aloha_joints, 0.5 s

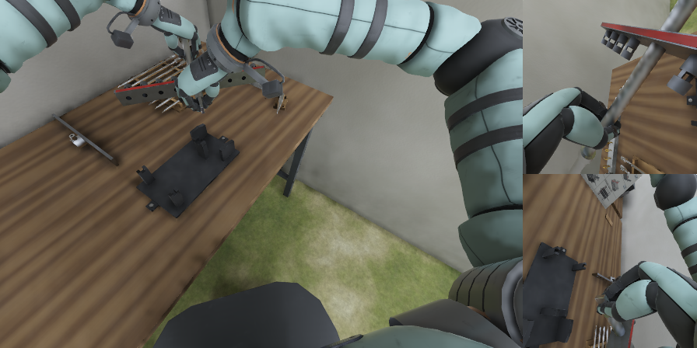R joints 97 54 -66 107 109 -62 -9, 508 -5 239, 40 4 -92, -9 100 0, 0, tips 12 33 104, 17 45 105, 3 46 106. L joints 102 32 -66 50 124 -72 -35, 684 11 238, 34 3 -94, -9 100 0, 0, tips 12 -39 102, 17 -44 104, 4 -44 103. Torso joints 202. Base. Camera 163 -21 509, 52 -17 -84, -25 -97 5
[1.775, 0.558, -1.146, 0.874, 2.166, -1.251, -0.605, 0.00, 0.012, -0.039, 0.102, 0.017, -0.044, 0.104, 0.004, -0.044, 0.103, 1.696, 0.943, -1.146, 1.872, 1.910, -1.090, -0.160, 0.00, 0.012, 0.033, 0.104, 0.017, 0.045, 0.105, 0.003, 0.046, 0.106, 0.202, 0.000, 0.000, 0.000]

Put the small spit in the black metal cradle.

[1.742, 0.583, -1.117, 0.923, 2.194, -1.277, -0.670, 0.00, 0.018, -0.065, 0.086, 0.016, -0.023, 0.092, 0.004, -0.036, 0.099, 1.727, 0.907, -1.192, 1.916, 1.779, -1.074, 0.036, 0.00, 0.019, 0.069, 0.082, 0.016, 0.022, 0.091, 0.004, 0.036, 0.102, 0.203, 0.000, 0.000, 0.000]
